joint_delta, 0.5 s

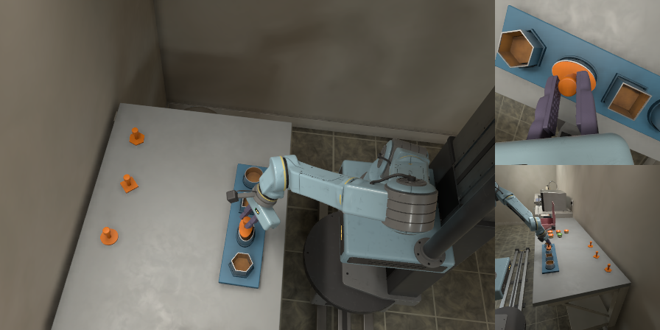R joints -76 46 -77 132 82 59 67, 480 182 110, 43 26 -87, 54 -84 2, 18. Torso joints 466. Base. Camera 498 733 1276, -1 -52 -85, -99 -8 6

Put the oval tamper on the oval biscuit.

R507509516508522506470491
